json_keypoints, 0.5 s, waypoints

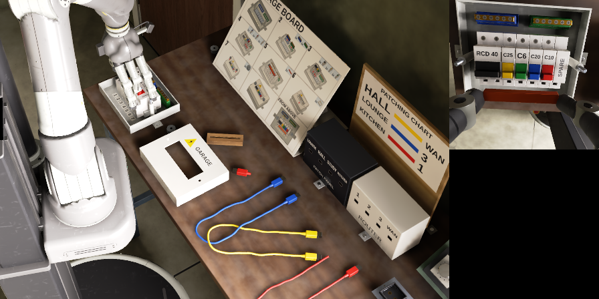R 199 438 119, 0 -1 -100, 36 -93 1, 81, tips 0 -57 176, 30 97 176, 0 47 178, -30 94 176. Camera 188 -936 1521, 13 60 -79, 98 -20 0
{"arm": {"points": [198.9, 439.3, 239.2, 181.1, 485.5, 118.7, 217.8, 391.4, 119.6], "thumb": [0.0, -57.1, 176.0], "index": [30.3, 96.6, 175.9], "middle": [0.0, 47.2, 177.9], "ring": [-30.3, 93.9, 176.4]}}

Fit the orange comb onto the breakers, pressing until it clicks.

{"arm": {"points": [196.4, 440.2, 232.3, 180.6, 480.3, 112.1, 212.2, 399.0, 112.5], "thumb": [0.0, -48.7, 176.1], "index": [30.3, 96.5, 176.0], "middle": [0.0, 34.1, 176.6], "ring": [-30.3, 94.0, 176.3]}}
